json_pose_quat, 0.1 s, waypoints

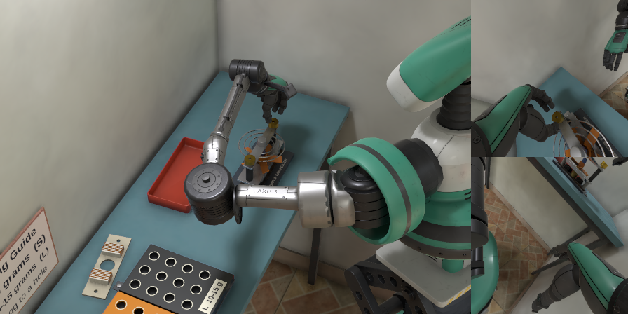R 262 -200 693, 0 0 -100, 70 71 0, 96, tips 15 -12 123, 21 106 124, 4 106 125, -12 107 122, -28 104 102. L 508 82 941, 0 0 -100, -39 92 0, 29, tips 15 -25 124, 23 -68 125, 6 -69 126, -10 -40 66, -21 -39 60. Base. Camera -554 938 2123, 59 -41 -70, -57 -82 0
{"right": {"position": [0.262, -0.200, 0.693], "rotation": [0.003, 0.381, 0.924, -0.001], "gripper": 0.096, "thumb": [0.015, -0.012, 0.123], "index": [0.021, 0.106, 0.124], "middle": [0.004, 0.106, 0.125], "ring": [-0.012, 0.107, 0.122], "little": [-0.028, 0.104, 0.102]}, "left": {"position": [0.508, 0.082, 0.941], "rotation": [0.001, -0.199, 0.980, -0.002], "gripper": 0.029, "thumb": [0.015, -0.025, 0.124], "index": [0.023, -0.068, 0.125], "middle": [0.006, -0.069, 0.126], "ring": [-0.010, -0.040, 0.066], "little": [-0.021, -0.039, 0.060]}, "base": [0.000, 0.000, 0.000]}

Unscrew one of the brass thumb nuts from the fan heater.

{"right": {"position": [0.261, -0.201, 0.693], "rotation": [0.004, 0.383, 0.924, -0.001], "ring": [-0.013, 0.107, 0.122]}, "left": {"position": [0.508, 0.082, 0.919], "rotation": [0.001, -0.179, 0.984, -0.001], "gripper": 0.017, "thumb": [0.015, -0.030, 0.124], "index": [0.023, -0.059, 0.125], "middle": [0.006, -0.064, 0.126], "ring": [-0.010, -0.040, 0.065]}}
